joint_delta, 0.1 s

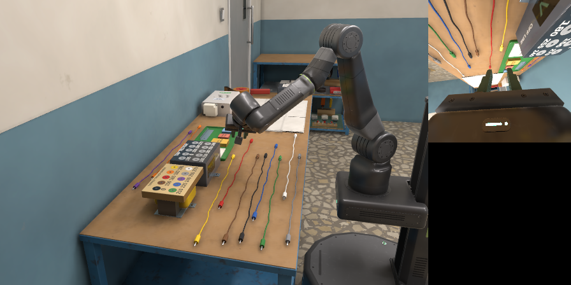R joints -36 34 86 -43 81 -48, 547 111 144, 22 -68 -70, 97 21 11, 33. Torso joints 252. Base. Camera 288 1344 628, 26 -89 -38, -96 -27 -3

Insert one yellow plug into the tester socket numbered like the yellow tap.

R516526546438439465500 B500500500
